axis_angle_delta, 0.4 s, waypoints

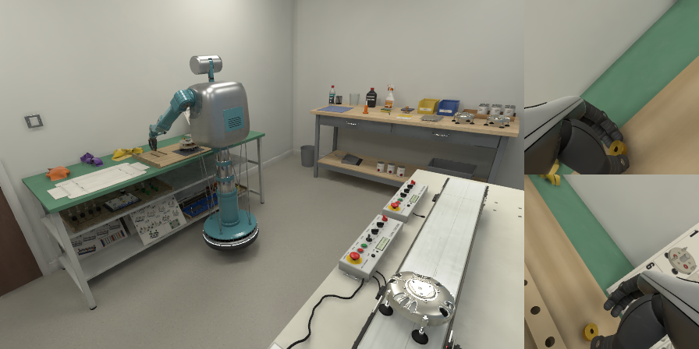R 603 -299 70, 1 0 -100, 94 34 1, 38, tips 15 20 124, 23 73 125, 7 74 125. L 649 209 29, 0 0 -100, -100 -1 0, 18, tips 15 -29 124, 24 -62 126, 7 -63 125. Base. Camera -1534 1245 739, 62 -67 -41, -75 -66 -4

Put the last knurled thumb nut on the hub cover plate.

right gripper: 3.8; thumb: 0.0 0.0 0.0; index: 0.0 0.0 0.0; middle: 0.0 0.0 0.0
left position: -1.8 -1.1 2.6; rotation: 0.01 0.00 -1.00 1.5; gripper: 0.3; thumb: 0.1 -1.0 -0.2; index: -0.1 0.6 -0.2; middle: -0.1 0.5 -0.2
